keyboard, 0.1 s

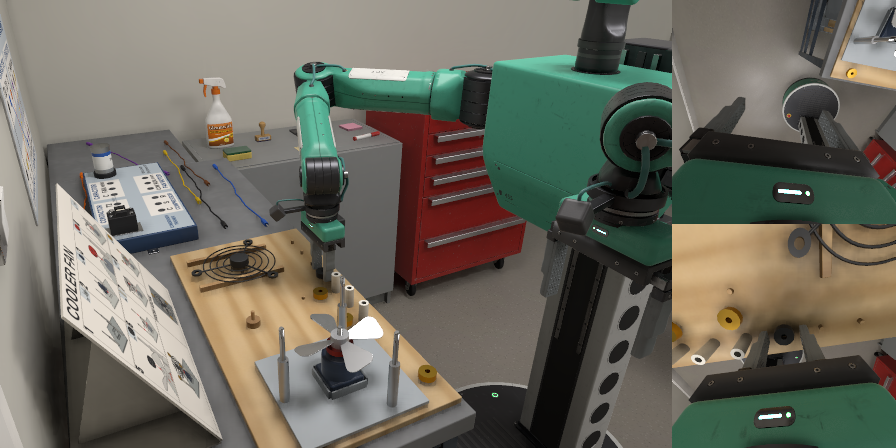R -25 574 946, 0 100 0, -46 1 89, 45. L 283 341 474, 0 100 0, -45 0 89, 110. Base. Camera 605, 0 44 90, 100 -1 0

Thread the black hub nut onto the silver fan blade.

-
